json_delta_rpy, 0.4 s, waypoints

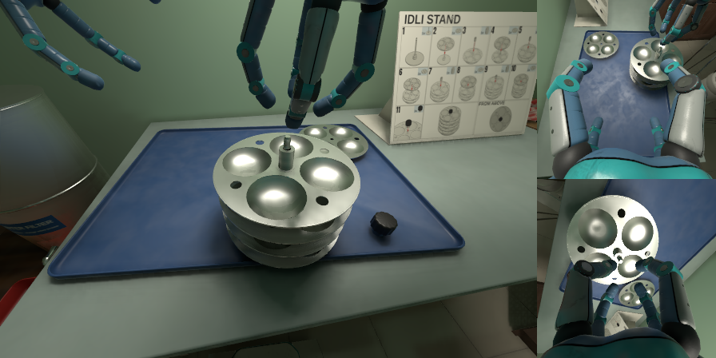R 339 -54 196, 20 9 -98, 96 -21 18, 38, tips 0 -26 123, 25 0 123, 0 25 123, -26 0 123. L 439 131 242, -2 -79 -62, -71 -43 56, 114, tips 0 64 123, 63 0 123, 0 -64 123, -64 0 123. Base. Head -6 42. Camera 159 -8 257, 74 -8 -67, -10 -99 0

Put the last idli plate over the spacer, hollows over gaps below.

{"right": {"position": {"x": 58.4, "y": -45.0, "z": -20.5}, "rotation": {"roll": 5.1, "pitch": 5.4, "yaw": -8.7}, "grip": 0.67, "thumb": {"thumb_x": 0.0, "thumb_y": -22.5, "thumb_z": 0.1}, "index": {"index_x": 24.1, "index_y": 0.0, "index_z": 0.1}, "middle": {"middle_x": 0.0, "middle_y": 24.0, "middle_z": 0.1}, "ring": {"ring_x": -24.1, "ring_y": 0.0, "ring_z": 0.1}}, "left": {"position": {"x": 0.2, "y": -0.7, "z": 0.0}, "thumb": {"thumb_x": 0.0, "thumb_y": 0.0, "thumb_z": 0.2}, "index": {"index_x": 0.3, "index_y": 0.0, "index_z": -0.1}, "middle": {"middle_x": 0.0, "middle_y": -0.1, "middle_z": 0.0}, "ring": {"ring_x": 0.6, "ring_y": 0.0, "ring_z": 0.1}}}
